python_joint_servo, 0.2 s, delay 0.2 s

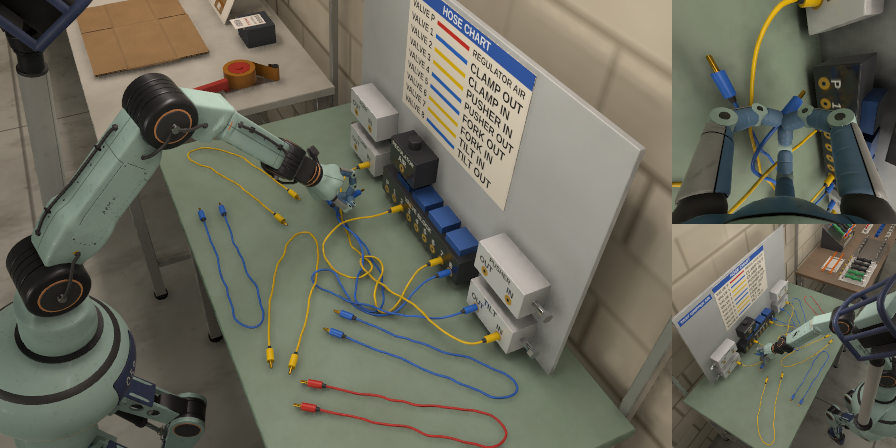R joints -36 31 101 74 -8 -24, 534 383 54, 58 34 -74, 79 -42 44, 1, tips 0 -10 134, 5 3 130, -9 7 134. Torso joints 220. Base. Camera 485 -798 1105, 1 72 -70, 100 -2 0
arm.servo_j([-0.626, 0.543, 1.755, 1.286, -0.145, -0.412])
arm.gripper.move(0.001)
arm.move_thumb(0.000, -0.010, 0.134)
arm.move_index(0.005, 0.003, 0.130)
arm.move_middle(-0.009, 0.007, 0.134)
torso.move(0.220)
base.move(0.000, 0.000, 0.000)

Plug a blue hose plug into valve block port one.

arm.servo_j([-0.670, 0.589, 1.727, 1.378, -0.399, -0.351])
arm.gripper.move(0.000)
arm.move_thumb(0.000, -0.003, 0.129)
arm.move_index(0.001, 0.001, 0.128)
arm.move_middle(0.000, 0.000, 0.127)
